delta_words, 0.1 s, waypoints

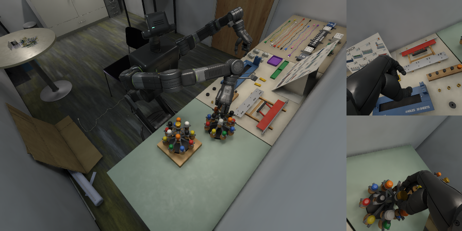R 231 702 558, -1 100 0, -37 0 -93, 21, tips 15 29 124, 24 65 125, 6 67 125, -9 40 63, -21 39 57. L 390 635 953, -12 98 -16, -81 0 59, 21, tips 15 -22 124, 15 -72 126, 6 -43 74, -10 -40 66, -21 -39 59. Base. Camera 913, -5 80 60, 100 6 0

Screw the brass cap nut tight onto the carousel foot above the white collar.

R left 3 near 1 ccw 37 open 5t500497500i500503500m500502500r500500501l500500500 L left 1 near 1 tipaway 0 close 1t500500500i500500500m500500499r500500500l499500499 B500500500
